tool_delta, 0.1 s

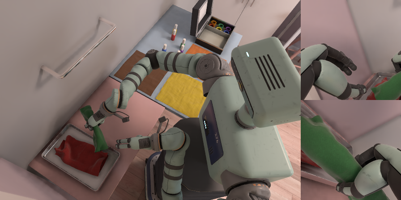R -157 857 354, -22 97 6, -81 -15 -57, 13, tips 13 22 105, 18 48 106, 3 47 105. L -21 749 255, -63 73 25, 75 50 43, 30, tips 13 -18 105, 18 -60 106, 4 -61 106. Base. Camera 969, 9 86 51, 99 -11 0

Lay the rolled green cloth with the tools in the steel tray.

R522540504494504479487t500503500i500498499m500499500 L500500500500500500501t500500500i500500500m500500500 B500500500
